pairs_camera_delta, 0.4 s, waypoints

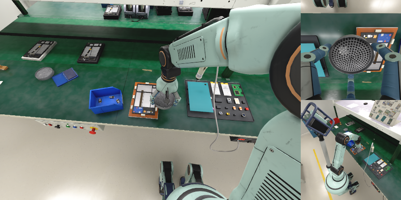R 70 -11 615, -1 53 85, -82 -49 29, 104, tips 0 -60 147, 55 31 147, -49 29 147. Base. Head 5 58. Camera 636, 0 -53 -85

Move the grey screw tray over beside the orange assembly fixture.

position x=+59 y=+42 z=+36 rotation rx=-0.1 ry=+0.4 rz=-0.1 grip=-15 thumb thumb_x=+0 thumb_y=+12 thumb_z=+0 index index_x=-15 index_y=-9 index_z=+1 middle middle_x=+16 middle_y=-10 middle_z=-1 | base forward=+0 left=+0 turn_left=+0.0
